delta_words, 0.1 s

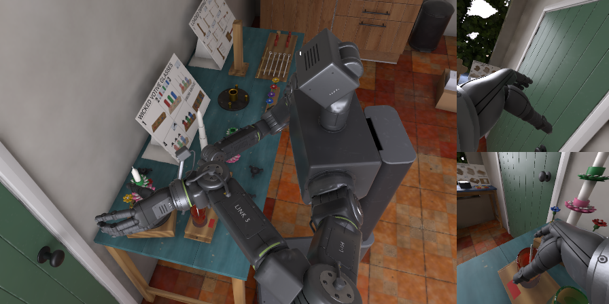R -171 1142 645, 12 80 -58, -96 -6 -27, 58, tips 14 -9 104, 13 87 105, 5 37 62, -8 34 55, -18 33 50. L -253 616 366, -92 26 30, 36 21 91, 81, tips 13 10 103, 18 -89 104, 3 -89 105, -11 -90 102, -24 -88 86. Base. Camera 2066, -4 78 62, 100 5 0

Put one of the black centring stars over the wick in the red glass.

R right 0 open 3t499498499i499502500m500500500r500500500l500500500 L right 0 tipaway 0 B500500500
